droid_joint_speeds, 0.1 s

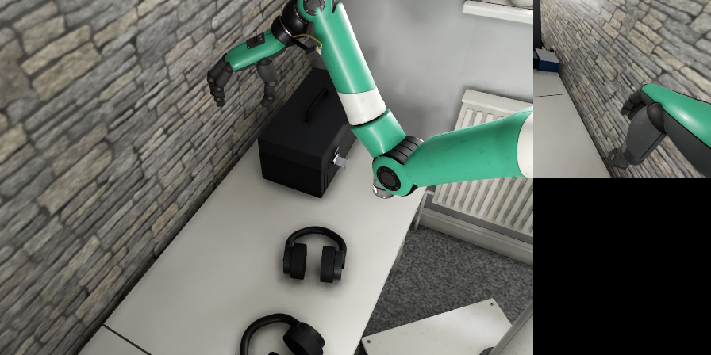R joints 63 38 107 35 -104 -30, 489 -501 446, 19 -10 -98, 96 -21 20, 81, tips 21 7 153, 30 109 155, 6 109 154. Camera 590 283 1035, -11 -67 -74, -96 25 -9

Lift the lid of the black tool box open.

[0.51, -0.65, 0.41, 0.25, 0.62, -0.10, 0.34, 0.000, -0.023, -0.001, 0.000, 0.000, 0.000, 0.000, -0.019, 0.000]
